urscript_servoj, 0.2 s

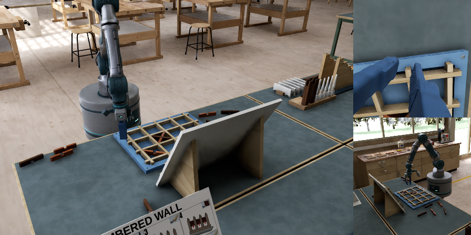R joints 39 25 129 2 26 -83, 348 -256 65, 1 1 -100, -68 74 1, 24. Torso joints 170. Base. Camera 1267 -1145 825, -50 72 -47, 82 57 0
servoj([0.6863, 0.4386, 2.2538, 0.0312, 0.4512, -1.4563])
rq_move(187)
set_torso([0.170])
set_base([0.000, 0.000, 0.0000])

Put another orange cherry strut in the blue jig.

servoj([0.8272, 0.4425, 2.2470, 0.0014, 0.4567, -1.6937])
set_base([0.000, 0.000, -0.0001])
